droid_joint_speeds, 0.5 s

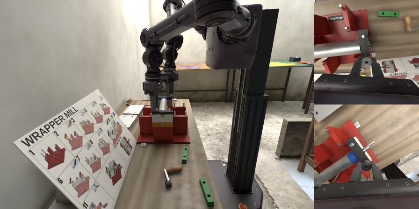R joints 126 -8 -125 111 -42 20 -124, 344 56 176, 1 0 -100, -49 -87 0, 25. L joints 109 61 -118 119 -76 2 133, 410 265 176, 1 -1 -100, 22 98 0, 25. Torso joints 746. Base. Camera 338 960 440, 8 -94 -34, -100 -7 -4

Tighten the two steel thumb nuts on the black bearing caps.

[-0.30, 0.16, 0.24, -0.05, -0.43, -0.14, 1.90, 0.88, 0.12, -0.03, -0.15, 0.01, 0.08, 0.03, -2.07, 0.88, 0.000, 0.000, 0.000, 0.000]
